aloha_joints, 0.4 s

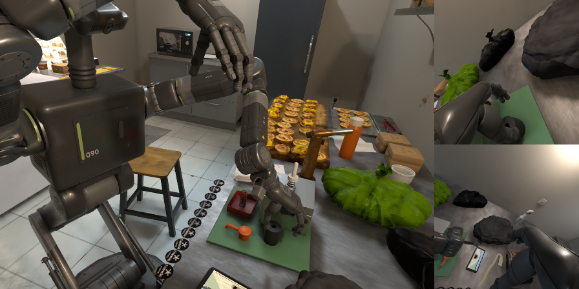R joints 139 5 -78 70 -87 104 -114, 435 45 501, 0 0 -100, 100 0 0, 96, tips 15 -12 123, 21 106 124, 4 106 125, -13 107 122, -28 104 102. L joints -61 146 50 102 65 -65 106, 558 217 88, 0 0 -100, -87 -49 0, 60, tips 15 -9 125, 24 -84 126, 6 -85 125, -10 -41 66, -21 -39 60. Torso joints 246. Base. Camera 716 -326 606, -53 71 -46, 78 62 7
[-1.069, 2.554, 0.865, 1.782, 1.127, -1.137, 1.843, 0.63, 0.015, -0.009, 0.125, 0.024, -0.084, 0.126, 0.006, -0.085, 0.125, -0.010, -0.041, 0.066, -0.021, -0.039, 0.060, 2.426, 0.085, -1.360, 1.223, -1.524, 1.822, -1.984, 1.00, 0.015, -0.012, 0.123, 0.021, 0.106, 0.124, 0.004, 0.106, 0.125, -0.013, 0.107, 0.122, -0.028, 0.104, 0.102, 0.246, 0.000, 0.000, 0.000]

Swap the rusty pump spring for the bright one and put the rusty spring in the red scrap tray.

[-1.022, 2.450, 0.829, 1.906, 1.059, -1.073, 1.767, 0.63, 0.015, -0.009, 0.125, 0.023, -0.084, 0.125, 0.006, -0.084, 0.126, -0.010, -0.041, 0.065, -0.021, -0.039, 0.060, 2.426, 0.085, -1.360, 1.223, -1.524, 1.822, -1.984, 1.00, 0.015, -0.012, 0.123, 0.021, 0.106, 0.124, 0.004, 0.106, 0.125, -0.013, 0.107, 0.122, -0.028, 0.104, 0.102, 0.246, 0.000, 0.000, 0.000]
